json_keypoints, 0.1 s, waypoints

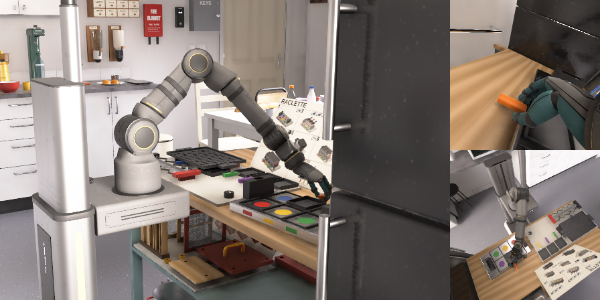R 524 -267 912, 42 0 -91, 1 -100 1, 26, tips 12 20 104, 21 59 105, 5 58 105. Base. Camera -612 -1451 1409, 54 81 -22, 83 -56 0
{"arm": {"points": [472.7, -266.1, 1020.4, 523.4, -243.5, 911.6, 523.7, -289.5, 911.9], "thumb": [12.5, 20.0, 104.5], "index": [20.6, 58.6, 105.4], "middle": [5.3, 58.5, 105.3]}, "base": [0.0, 0.0, 0.000]}

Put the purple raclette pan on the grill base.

{"arm": {"points": [470.7, -259.0, 1040.0, 522.1, -236.4, 931.4, 522.3, -282.9, 931.8], "thumb": [12.6, 19.6, 104.5], "index": [20.5, 58.7, 105.3], "middle": [5.3, 58.6, 105.3]}, "base": [0.2, -0.5, 0.000]}
